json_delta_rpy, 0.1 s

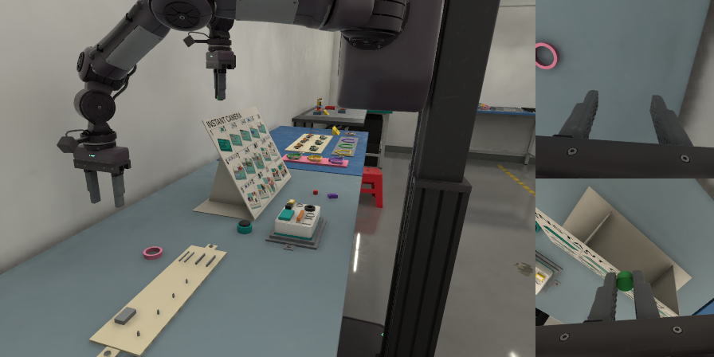R 492 -77 322, 0 -1 -100, 71 -70 1, 16. L 604 288 107, 0 -1 -100, 100 0 0, 56. Base. Camera 57 851 391, 28 -91 -31, -95 -30 3

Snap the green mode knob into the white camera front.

{"right": {"position": {"x": -17.1, "y": 7.0, "z": -4.4}, "rotation": {"roll": -0.1, "pitch": -0.2, "yaw": -3.0}, "grip": 0.00}}
